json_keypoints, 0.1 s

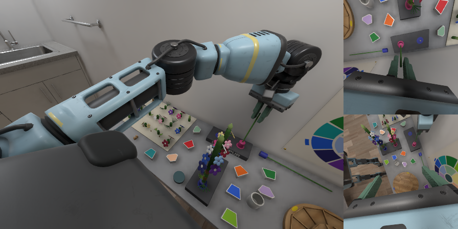R 507 -131 388, 1 42 -91, 100 -1 1, 110. L 639 75 198, 0 0 -100, 27 96 0, 14. Base. Head 44 42. Camera 178 58 521, 53 52 -67, 70 -71 0
{"right": {"points": [505.9, -181.5, 497.1, 442.4, -130.5, 387.6, 572.4, -131.6, 388.9]}, "left": {"points": [639.1, 74.9, 317.8, 643.8, 91.4, 197.9, 634.7, 58.7, 197.8]}, "base": [0.0, 0.0, 0.000], "head": [0.775, 0.736]}

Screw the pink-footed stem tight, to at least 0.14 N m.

{"right": {"points": [505.9, -181.7, 497.1, 442.4, -130.7, 387.6, 572.4, -131.7, 388.9]}, "left": {"points": [639.2, 74.8, 317.8, 635.9, 91.7, 197.9, 642.7, 58.4, 197.8]}, "base": [-0.1, 0.1, 0.000]}
